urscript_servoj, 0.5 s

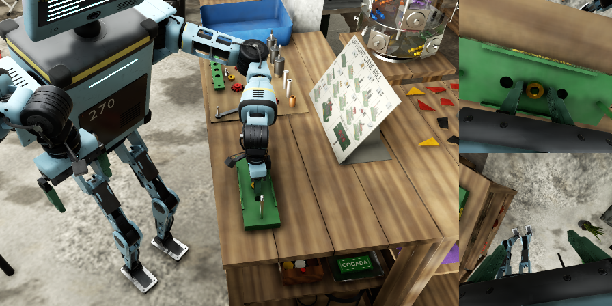R joints -1 136 33 110 132 -80 38, 408 -303 389, 0 0 -100, 0 -100 0, 110. L joints 95 31 -95 86 -102 77 -78, 522 164 44, 1 0 -100, -70 71 0, 44. Torso joints 465. Base. Camera 999 -503 1012, -47 53 -71, 78 63 -4
servoj([-0.0176, 2.3700, 0.5697, 1.9210, 2.2983, -1.4001, 0.6578]) # right
rq_move(0) # right
servoj([1.6499, 0.5428, -1.6513, 1.5034, -1.7819, 1.3456, -1.3681]) # left
rq_move(153) # left
set_torso([0.465])
set_base([0.000, 0.000, 0.0000])

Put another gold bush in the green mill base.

servoj([1.7863, 0.7142, -1.5733, 1.7384, -1.6780, 1.5035, -1.2935]) # left
